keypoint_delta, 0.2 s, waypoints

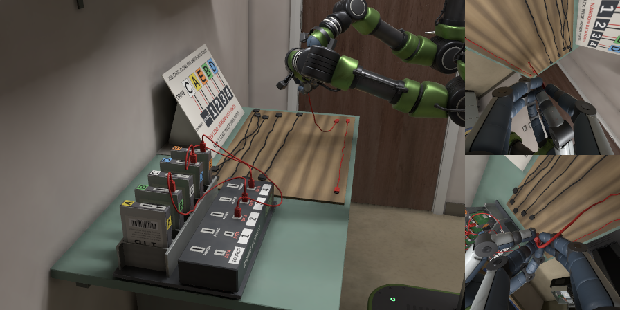R 204 425 1382, -33 93 -19, 71 37 60, 3, tips 0 -13 145, 12 3 147, -12 10 148. L 186 426 1372, 13 65 75, -64 -52 57, 6, tips 0 13 147, 12 -8 147, -12 -12 146. Base. Camera 690, -1 43 90, 100 2 0

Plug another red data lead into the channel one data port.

R499499500503502502497499496t500509496i500492496m500487494 L496502490495496504504503496t500504500i500496500m500496500 B500500500
